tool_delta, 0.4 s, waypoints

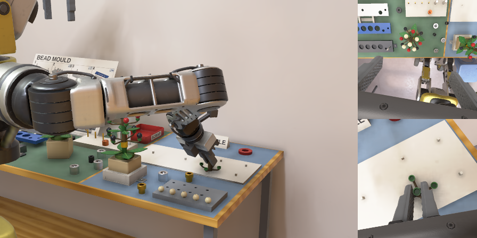R 95 492 1271, 43 79 45, 72 0 -69, 13. L -358 85 1405, 0 100 0, 74 0 -67, 110. Base. Camera 527, 0 28 96, 100 0 0

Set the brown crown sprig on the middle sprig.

R509499487500500500497 L501500500500500500500 B500500500
